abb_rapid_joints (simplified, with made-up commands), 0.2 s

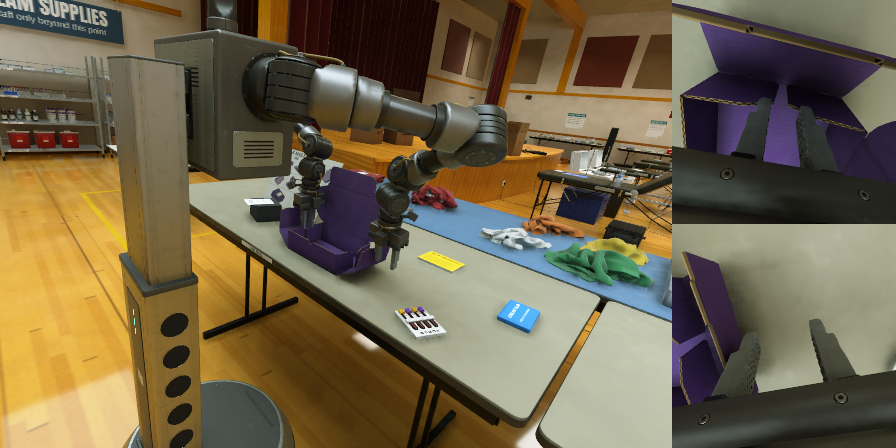R joints 84 40 -122 117 -51 -29 -23, 444 -253 886, 20 8 -98, 5 -100 -7, 47. L joints 82 14 -116 105 -65 -14 91, 432 117 880, 0 0 -100, 100 5 0, 26. Torso joints 844. Base. Camera -331 -813 1319, 66 67 -33, 74 -67 11
T_ROB_R: MoveAbsJ [84.4,39.7,-121.8,117.1,-50.5,-28.9,-22.8], v10, fine, tool0;
T_ROB_R: g_MoveTo 47.5;
T_ROB_L: MoveAbsJ [82.5,14.4,-115.7,104.5,-65.0,-13.9,91.3], v10, fine, tool0;
T_ROB_L: g_MoveTo 25.6;
Set_torso [844.1];
Set_base [0.0,0.0,0.0];

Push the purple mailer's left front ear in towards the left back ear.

T_ROB_R: MoveAbsJ [84.4,39.7,-121.8,117.0,-50.6,-28.7,-22.8], v10, fine, tool0;
T_ROB_L: MoveAbsJ [82.0,14.4,-116.0,104.1,-64.6,-14.1,90.9], v20, fine, tool0;
T_ROB_L: g_MoveTo 26.2;
